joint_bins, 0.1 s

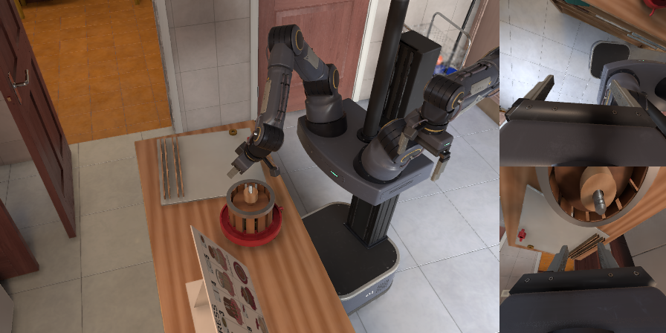R joints -34 52 1 81 -50 77 -55, 511 -42 216, 21 -49 -85, 92 39 0, 56. L joints -4 -33 -10 110 -25 100 -9, 180 360 404, 0 -1 -100, 0 -100 1, 110. Torso joints 531. Base. Camera 1014 874 1233, -37 -62 -69, -85 52 0

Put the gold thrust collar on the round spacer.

134 121 125 139 126 121 129 121 128 128 128 128 128 128 128 255 128 128 128 128
